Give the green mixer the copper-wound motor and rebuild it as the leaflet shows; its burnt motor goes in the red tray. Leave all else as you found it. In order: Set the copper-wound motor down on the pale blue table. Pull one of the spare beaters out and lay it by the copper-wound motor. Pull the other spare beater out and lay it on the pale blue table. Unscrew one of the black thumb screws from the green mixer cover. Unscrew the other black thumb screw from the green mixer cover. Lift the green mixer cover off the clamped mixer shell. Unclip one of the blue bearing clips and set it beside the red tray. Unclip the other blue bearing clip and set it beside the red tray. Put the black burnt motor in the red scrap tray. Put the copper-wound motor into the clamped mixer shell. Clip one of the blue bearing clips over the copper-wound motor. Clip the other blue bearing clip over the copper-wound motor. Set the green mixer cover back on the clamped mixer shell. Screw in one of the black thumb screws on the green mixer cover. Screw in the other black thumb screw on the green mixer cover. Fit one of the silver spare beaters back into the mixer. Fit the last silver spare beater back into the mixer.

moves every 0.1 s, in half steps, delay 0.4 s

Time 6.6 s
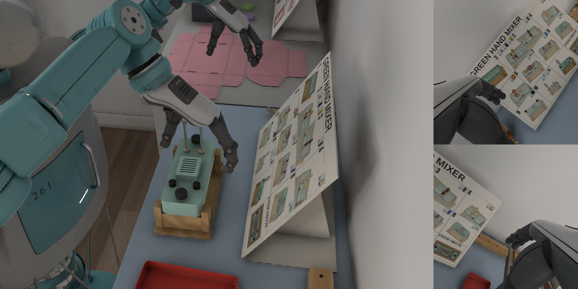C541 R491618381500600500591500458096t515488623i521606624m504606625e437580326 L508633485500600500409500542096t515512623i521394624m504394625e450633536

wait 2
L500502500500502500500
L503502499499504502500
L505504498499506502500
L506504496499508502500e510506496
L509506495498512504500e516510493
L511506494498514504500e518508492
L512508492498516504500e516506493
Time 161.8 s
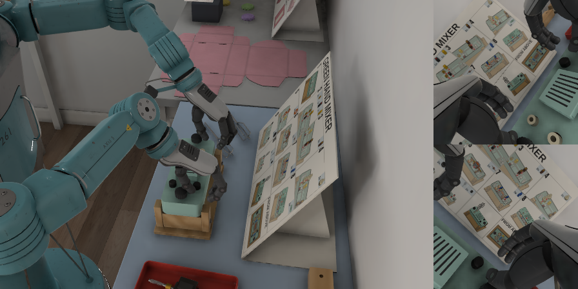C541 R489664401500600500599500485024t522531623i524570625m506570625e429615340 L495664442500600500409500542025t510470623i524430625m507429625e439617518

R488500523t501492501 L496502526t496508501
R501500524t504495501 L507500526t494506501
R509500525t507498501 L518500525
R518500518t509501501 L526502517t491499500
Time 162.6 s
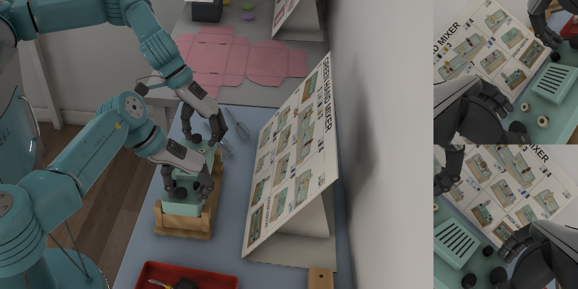C541 R484665404500600500599500486040t508515625i524570625m506570625e429615340 L491664447500600500409500541042t522487626i524430625m507429625e438616523

R509500471t496512498 L498498473t503491499
R497502471t494508499 L486500475t506495500
R485504472t492502499 L479500478t507498500
R477504482t491497500 L474502489t508503501
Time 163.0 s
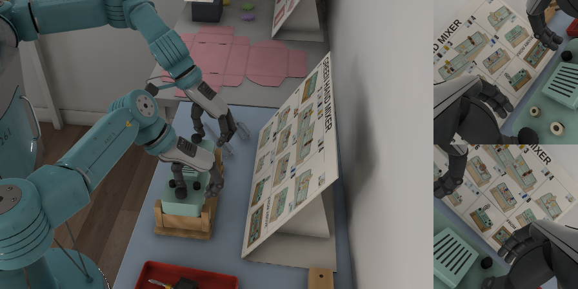C541 R489665405500600500599500486037t523519625i524570625m506570625e431615342 L496665446500600500409500541034t508479624i524430625m507429625e438616521

R473504493t491492501 L473502502t508508502
R474504507t493488502 L477502514t505511503
R478504517t496486503 L482504523t502513503
R488502525t500486503 L495504528t497515503
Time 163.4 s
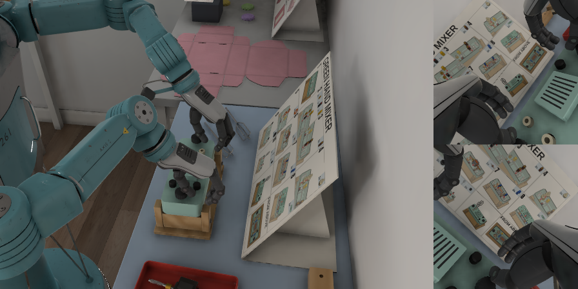C541 R488664400501600500599499485020t520535622i524570625m506570625e428615339 L494664441500600500409500542022t512466622i524430625m507429625e439616518

R497500529t504489502 L507504531t494513502e494494519
R508500527t507494501 L517504526t492510501
R520500521t509499501 L524502521t491504500
R527500509t508504500 L527502507t490497500
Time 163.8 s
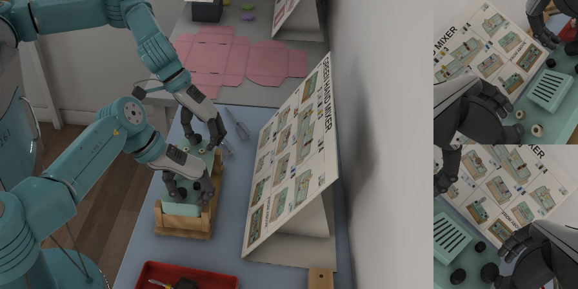C541 R483665400500600500599500485029t508526623i524570625m506570625e427615337 L489664443500600500409500542027t523472624i524430625m507429625e438616521

R527500496t506508500 L526502493t491492499
R523500486t503511499 L520500482t495489499
R517502479t499512499 L510500476t499487499
R507502473t496512499 L498500473t503489499
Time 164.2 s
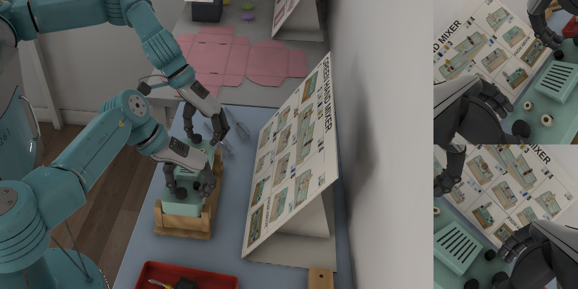C541 R485665406500600500599500486043t513513625i524570625m506570625e430615341 L492664447500600500409500541044t518489625i524430625m507429625e438616524

R498502467t494510499 L489500474t507491499
R487502469 L479500478t509494500
R477504478t490499500e485496479 L471500486t510500501
R473504493t488493501e490494487 L472502500t510506502
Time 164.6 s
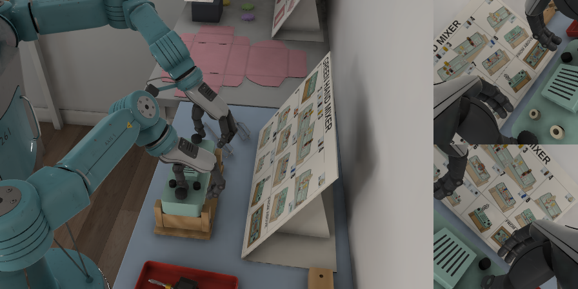C541 R489665404500600500599500486035t525520625i524570625m506570625e430615342 L496665445500600500409500541035t506480624i524430625m507429625e439616520

R471504508t489488502 L475504514t507510503
R466504519t493485503 L474504528t503513503
R461504527501500503500t499485503 L472504536t499514503
R473502524t503489502 L483502532t495513502
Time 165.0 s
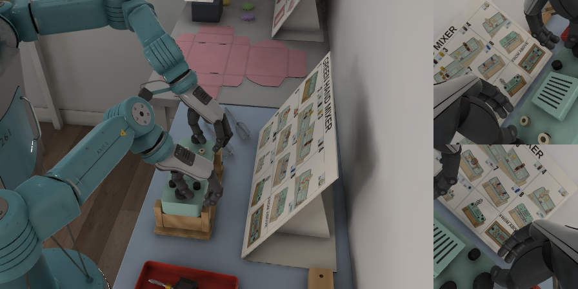C541 R487664399501600500599499485019t518536622i524570625m506570625e428615338 L492664441500600500409500542020t514465622i524430625m507429625e439616518

Rt505498500 Lt494507500
Rt505503500 Lt496499499
L499500497t497496499
hold
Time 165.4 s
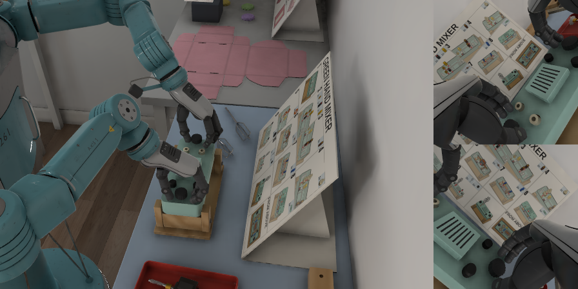C541 R480665403500600501599500485034t509521625i524570625m506570625e427615338 L487665446500600500409500541033t521477625i524430625m507429625e438616524

Rt501501500
R508500501 L509500499
R525500508499500497500 L527500502
R536500512 L538500502
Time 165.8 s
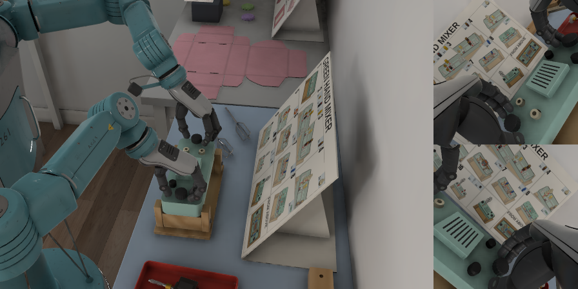C541 R480665403500600500599501485033t514522625i524570625m506570625e428615338 L487665447500600500409500541034t516478624i524430625m507429625e437616526

R535500510 L534500501
R530500499t501506499 L529502492t500493499
R528500490t500509498 L522502483t501491499e504494480
R521500480t498511498 L514500476t503491499
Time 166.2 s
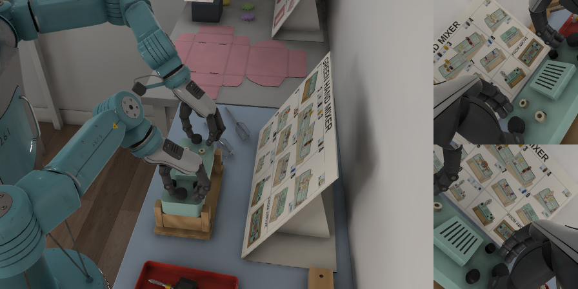C541 R483665405500600500599500485036t514520625i524570625m506570625e429615340 L490665447500600500409500542036t515481625i524430625m507429625e437616525

R511500472t495510498 L503500471t505492500
R502502468t492508499 L492500471t507494500
R490504470t490502500 L480502475
R480504479t491497501 L474502485t507502501
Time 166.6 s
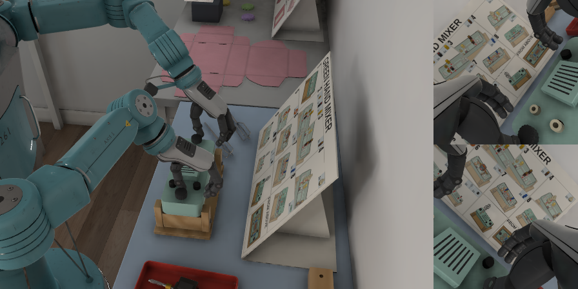C541 R488665405500600500599500485036t520519625i524570625m506570625e431615342 L495665447500600500409500541035t511479624i524430625m507429625e438616522

R473502491t494493501 L473502498t505505501
R475502503t498492501 L478502511t502507501
R480500513t501492501 L484502519t499509501
R485500520t503493501e507492509 L490502524t496510502
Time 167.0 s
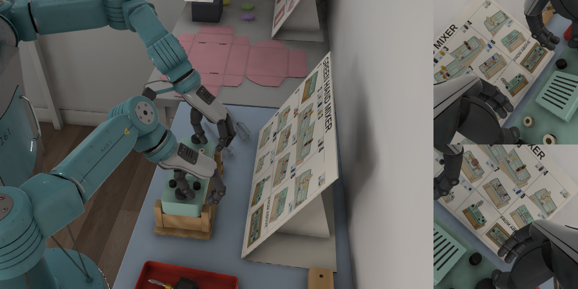C541 R488665400501600500599499485023t514532623i524570625m506570625e429615339 L494664441500600500409500542024t515468623i524430625m507429625e439616518

R494500526t505494501 L501502529t494510502
R504500527t506496501 L512502529t492509501
R514500523t508499501 L523502524t490505500
R524500516t508503501 L529502514t489499499
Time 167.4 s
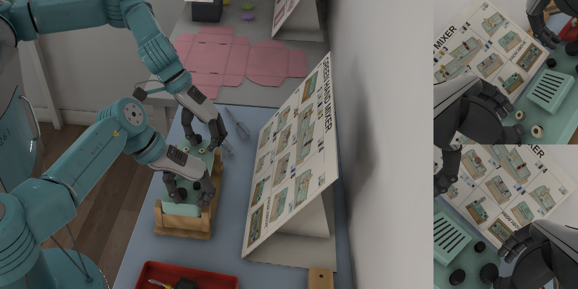C541 R484665400501600500599499485030t509525623i524570625m506570625e427616337 L490665443500600500409500542027t522472624i524430625m507429625e438616520

R529500503t507507500 L529502499t490493499
R527500492t504510499 L521500485t494490499
R521500480t501511499 L511500479t498490499
R512500475t497511499 L503500476t502492499
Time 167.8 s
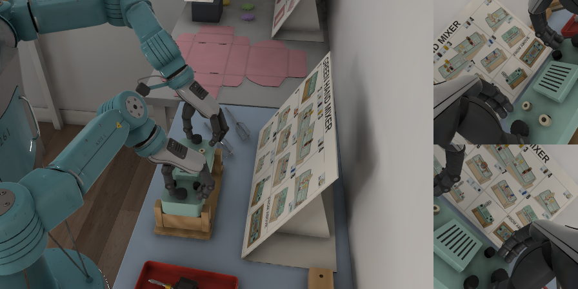C541 R484665405500600500599500486041t513515625i524570625m506570625e430615341 L492665447500600500409500541043t518487625i524430625m507429625e438616523

R503500471t495509499 L495502476t506493500e502490484
R492502471t493504499 L484502476t508495500e502492490
R482502475t491499500 L474500483t509499501
R476504486t489494501 L472502495t509504502
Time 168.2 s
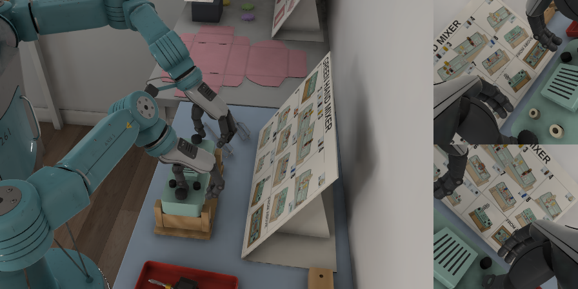C541 R489665404500600500599500485034t524522625i524570625m506570625e431615342 L495665445500600500409500541034t507479624i524430625m507429625e439617520

R472504500t489489502 L473502508t508509502
R476502512t493486502 L477504519t505512502
R483502521t498485503 L488506525t501515503
R494500526t502488502 L492504529t496515503
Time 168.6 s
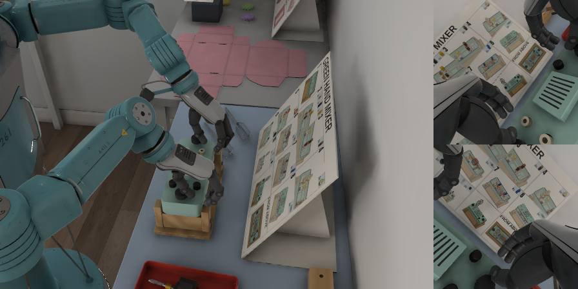C541 R488665399501600500599499485020t519536622i524570625m506570625e428615338 L493664441500600500409500542022t513466622i524430625m507429625e439616518

R504500527t504494501e513492520 L485502526t493512502
R501498520t507499500 L484500519t492508500
R482498501502500501500t507503500 L488500508t495500499
R473500491t506505500 Lt498495499
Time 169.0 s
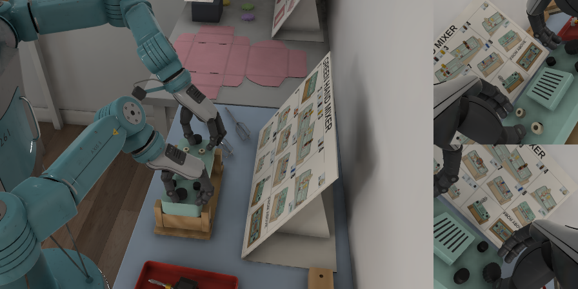C541 R483665401501600500599499485034t508522624i524570625m506570625e427616338 L489665444500600500409500542029t525474624i524430625m507429625e438616521

R481500492t502505500
Lt500496500
Rt499503500
hold
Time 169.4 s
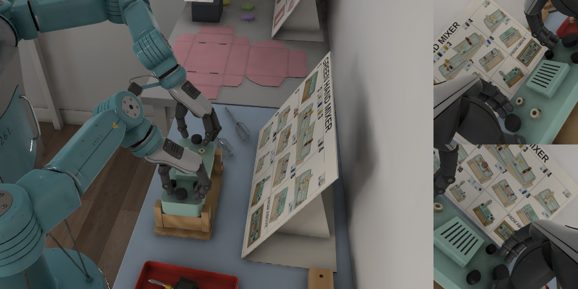C541 R481665404500600501599500485038t514518625i524570625m506570625e429615340 L487665447500600500409500541038t515482625i524430625m507429625e437615526

L508500501
R501500498498500499500 L527500502
R503500499 L538502502
L535502499
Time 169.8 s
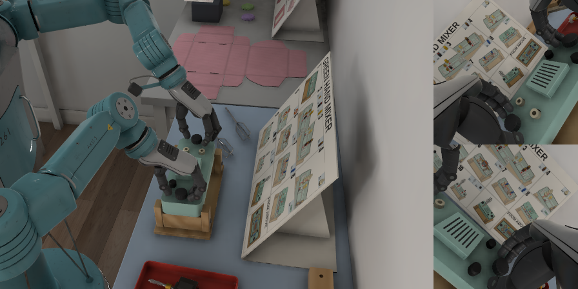C541 R480665404500600501599500485033t515523625i524570625m506570625e428615338 L487665447500600500409500541033t515477625i524430625m507429625e437615526

L528500494t499492499
L521500485t501490499
L512500477t503490499
L501500470t505492499
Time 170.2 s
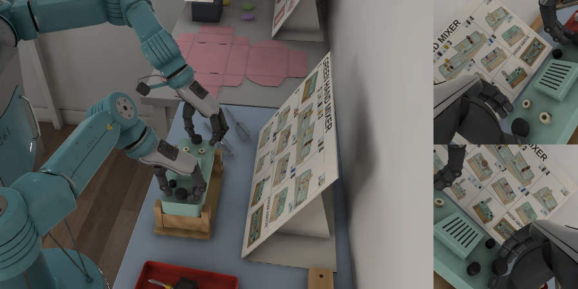C541 R480665403500600500599500485032t515523625i524570625m506570625e428615338 L492665448499600500409499541039t515484625i524430625m507429625e437616524

L492496467t507494499
L482492458t507499500
L473490470t505503501e502484484
L459492494t500505501e497486514
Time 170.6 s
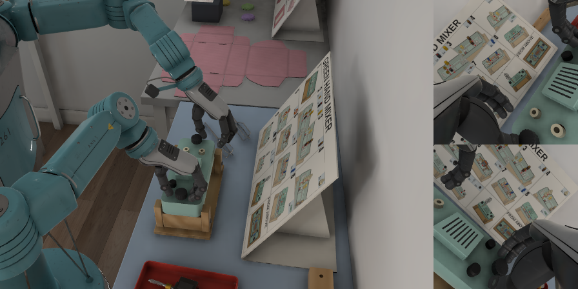C541 R480665403500600500599500485032t515523625i524570625m506570625e428615338 L496665445500600500409500541030t510475624i524430625m507429625e438616520

L458500524t498505501e492494540
L472510547
R500500500500480500500 L489512547502484501500
R500500500500440500500 L498508525501452503500
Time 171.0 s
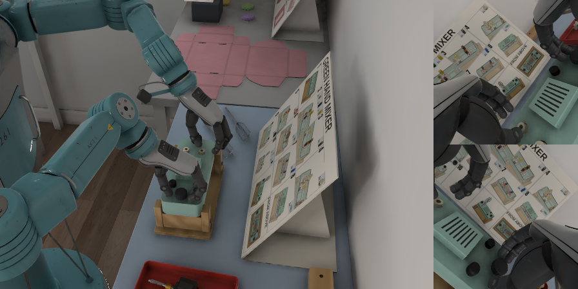C541 R480665403500600500599500485032t515523625i524570625m506570625e428615338 L492663439500600500409500542028t518472624i524430625m507429625e439615516

R499502497500410500500e457506450 L498502504499426502500
R499500497502402501500 L500500496500420500500
R500498500502404501500 L501500498503420499500
R502500501503408499500 L502500501503424499500e508492426
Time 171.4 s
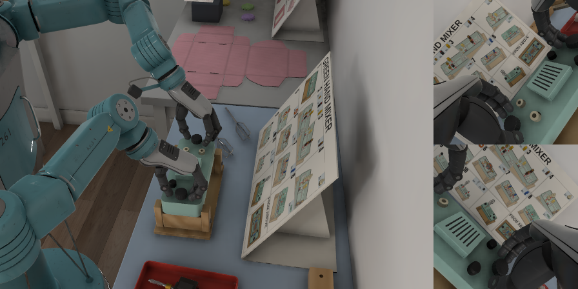C541 R480665404500600500600500497032t515523625i524570625m506570625e427615337 L487665447500600500406500533032t516476624i524430625m507429625e437615524

R503500499503410499500 L500500500500426500500
R501500498501410498500 L500498500500426500500
R500500500500406500500 L498500499502424501500
R502500501500402500500 L501500498502420501500
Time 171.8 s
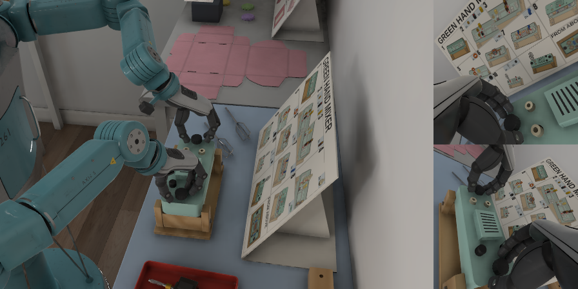C541 R480665403500600499579501562032t515523625i524570625m506570625e420617329 L487665447500600500403500476032t516476624i524430625m507429625e440614513

R502500501500398500500e551510561 L501502498502418501500
R499500502500422500500 L498502499500438500500
R499500502500462500500 L497500501501470498500
hold
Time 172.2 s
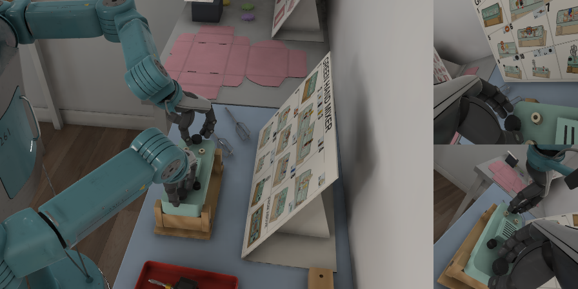C541 R480665403500600500523500597032t515523625i524570625m506570625e422620331 L487665447499600500430499428032t516476624i524430625m507429625e440614498

R498500499
Rt500501500 Lt500499500i500499500m500501500
R500500500500502500500t500506500i500495500m500495500 L501500498500502500500t500495500i500503500m500505500
R500500500500504500500 L500500500500504500500
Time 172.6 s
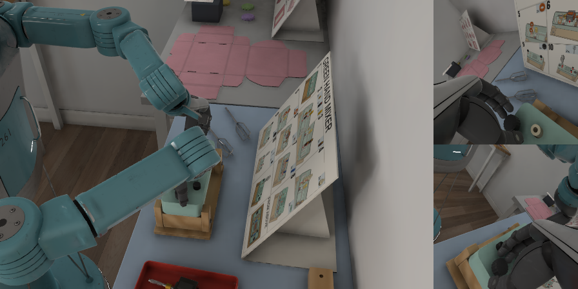C541 R480665403500600501479499598032t515523625i524570625m506570625e430622341 L487665447500600500461500408032t516476624i524430625m507429625e438617486

R500500500500506500500t500506500i500495500m500495500 L500500500500506500500t499495500i500503500m500505500
R500500500500506500500t500505500i500495500m500495500 L502500501500506500500t499496500i500503500m500505500
R500500500500506500500t500500499i500495500m500495500 L502500501500506500500t500501500i500503501m500505500
R500500500500506500500i500497500m501500500 L500500500500506500500i500504501m500505500e500492504
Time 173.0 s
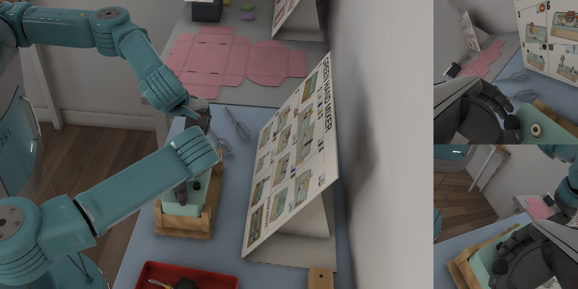C541 R480665403500600501479499598027t515526625i524568625m506568625e430622341 L487665447500600500460500408027t516474624i524431625m507432625e438617486

R500502500500506500500t501512497i499496499m500496498 L500500500500506500500i500505500m499500500
R501502498500506500500t502523493i498492497m499492496 L500500500500506500500i500507500
R500500500500530500500t503525492i498491496m499490495 L500502500500530500500i500506500
R502500501498568499500i498490496 L500500500500568500500t500493499i500503499m500505499
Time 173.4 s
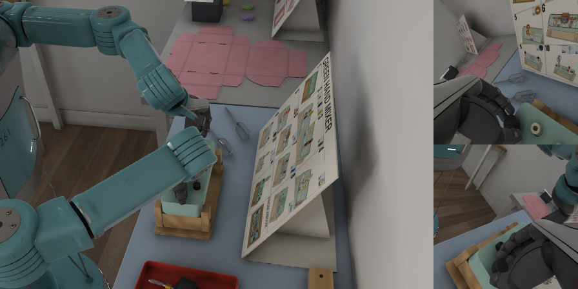C541 R480665403500600501484499599020t515528625i524563626m506563626e429622340 L487665447500600500456500410022t515473625i524434626m507437626e439617487

R500500500500590500500t503524492i498489496m500489496 L500500500499590502500t501487497i499505497m500507497
R500500500501594498500t503525491i498488496m500489496e460474456 L500500500499594502500t501482495i498508496m500509496e503486590
R500500500502594501500 L500498500500592500500t500479493i498511496m500510496
R500500500502592501500m499488495 L500498500498590499500t499478492i498512496m500510496
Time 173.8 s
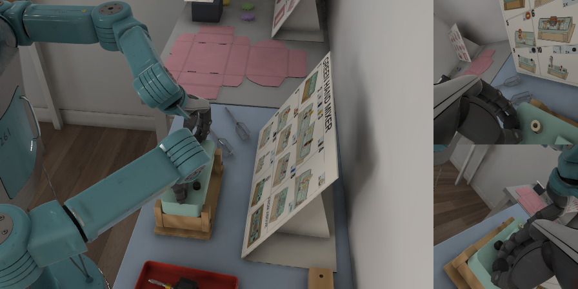C541 R480665403500600500501500600017t515531624i524562625m506563625e428622338 L487665447500600500441500419020t515474625i524439626m506437626e439616490

R502500501502590501500e500498500 L500498500497590501500t499476491i498514495m500511495
R503500499500596500500 L500498500499594502500e486504576
R503500499500600500500 L500498500500598500500
R503500499501602498500t508525490 L500498500497600501500t496477492
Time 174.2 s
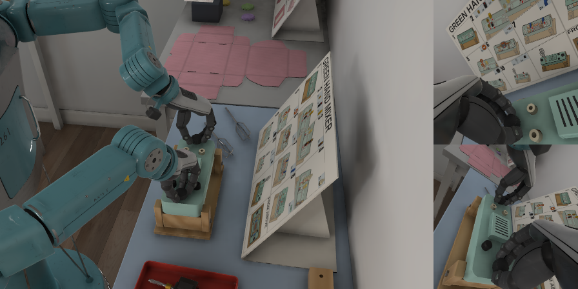C541 R480665403500600500564500577017t514531624i524562625m507564625e420617329 L487665447500600501403500475016t518470624i524439625m506440625e440613508

R503500497501594498500 L500498500497592501500
R502498496500560500500 L501498498498558499500t492478492m499511495
Rt512525491m499487494
L499498497499506502500t490478491m500508496
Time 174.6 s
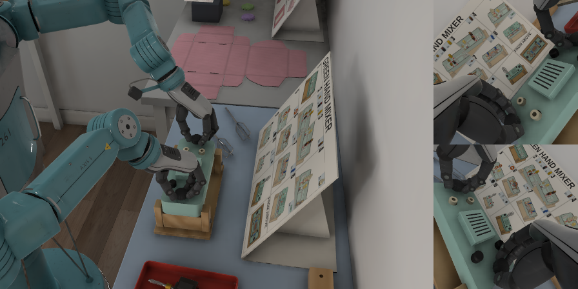C541 R480665404500600500598500519016t510532624i524561625m506564625e422616331 L487665447500600501409500542015t522469624i525438625m507440625e438615524

R502500496500502500500 L499498497499502502500
Lt489478491e501492498
Rt514525490
Lt488478491
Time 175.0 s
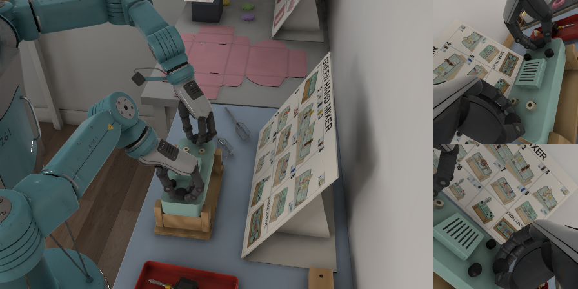C541 R480665404501600500599500484015t509532623i524561625m506563625e428616339 L487665447501600500429500571014t523469624i524438626m505442624e436618529

R500500500500500500500
Lt487477491
Rt515525491i497489496
hold
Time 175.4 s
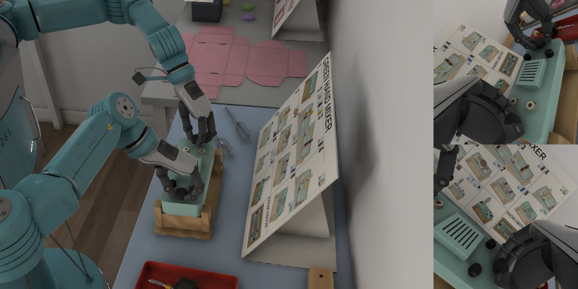C541 R480665404501600500599499483015t510532624i524561625m506563625e428616339 L487665447500600500429500571014t522469624i524438626m506442624e436617529

R501500498t513522493i498490497m500489496 Lt491480493i498512496m500507497
R501500498500500500500t505509498i499496499m500495499 L499498497500500500500t496492498i499505499m500503499
R502500496500498500500t499500500i501500500m500501500 L499498497500498500500t501500500i500499500m500499500
R502500496499496502500t500499500i500501500 L498498499500496500500t501501500i500499500
